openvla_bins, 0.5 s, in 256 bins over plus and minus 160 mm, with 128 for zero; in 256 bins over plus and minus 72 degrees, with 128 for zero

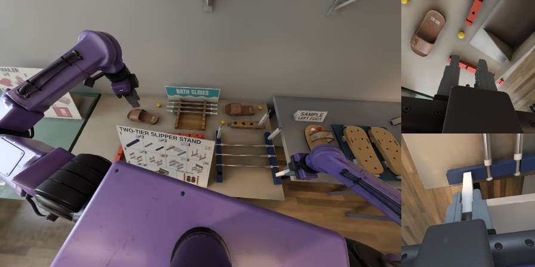R 401 173 609, 0 45 89, 3 -89 45, 15. L -266 -132 545, 0 45 89, 22 87 -44, 26. Base. Head 17 63. Camera 748, 0 -45 -89

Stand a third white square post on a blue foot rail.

128 132 135 128 128 128 1 128 128 128 128 128 128 70 128 128 128 128 128
